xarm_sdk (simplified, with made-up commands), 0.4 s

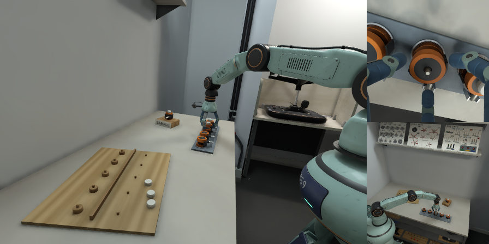R 451 -511 71, 0 1 -100, -22 -97 -1, 60, tips 0 -38 147, 33 19 147, -33 19 146. Base. Camera 341 527 391, 23 -93 -29, -96 -26 9
arm.set_servo_cartesian([451.2, -511.3, 71.0, -179.5, 0.2, -12.9])
arm.set_gripper_position(361)
arm.move_thumb(0.0, -38.3, 146.6)
arm.move_index(32.6, 19.0, 146.7)
arm.move_middle(-33.3, 19.3, 146.3)
base.move(0.0, 0.0, 0.0)

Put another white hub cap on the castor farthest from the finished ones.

arm.set_servo_cartesian([451.4, -511.5, 86.2, -179.5, 0.2, -13.0])
arm.set_gripper_position(372)
arm.move_thumb(0.0, -39.1, 146.6)
arm.move_index(34.0, 19.6, 146.6)
arm.move_middle(-34.5, 20.1, 146.2)
